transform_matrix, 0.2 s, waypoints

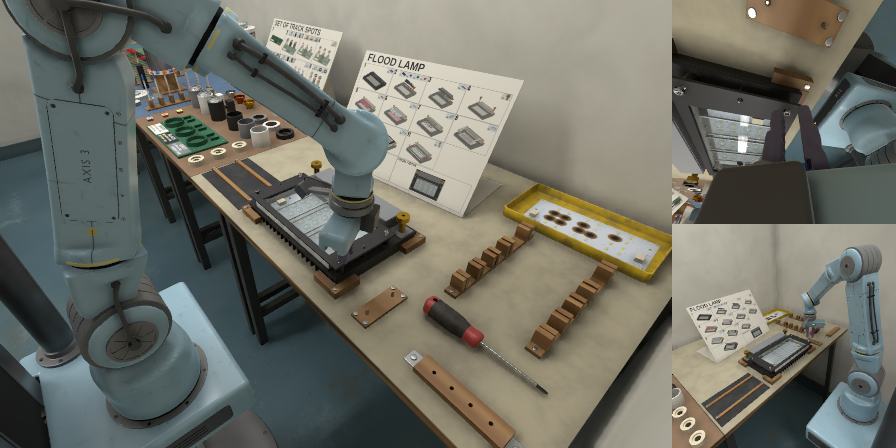R 398 -118 86, -4 6 -100, -87 -49 1, 15. Base. Camera 99 -479 499, 48 63 -61, 78 -63 -3
matrix: 0.489 -0.871 -0.044 0.398 -0.869 -0.491 0.058 -0.118 -0.072 0.009 -0.997 0.086; gripper: 0.015
base: 0.000 0.000 0.000

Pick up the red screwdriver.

matrix: 0.725 -0.676 -0.129 0.402 -0.669 -0.737 0.097 -0.133 -0.161 0.016 -0.987 0.088; gripper: 0.046
